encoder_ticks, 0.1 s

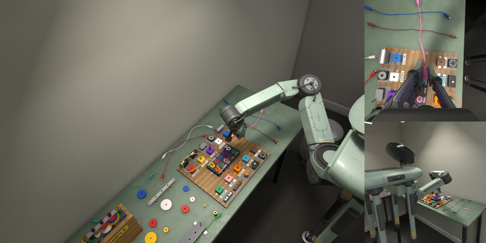R joints 51 119 -79 116 -70 108 -29, 621 2 147, 2 -41 -91, -100 -8 2, 12. Torso joints 582. Base. Camera 209 680 1129, 53 -42 -73, -72 -68 -14
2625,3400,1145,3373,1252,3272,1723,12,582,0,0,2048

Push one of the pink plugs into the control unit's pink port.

2537,3398,1025,3386,1197,3292,1834,9,584,0,0,2048
